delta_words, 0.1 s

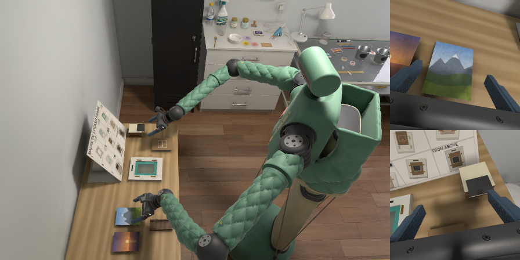R -179 1484 1350, -77 64 -2, -3 0 100, 110. L -208 1538 804, -76 64 -3, -4 0 100, 110. Camera 1609, 5 74 67, 100 -7 0

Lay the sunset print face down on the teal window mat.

R right 0 tipaway 0 L left 10 down 1 near 58 tipleft 1
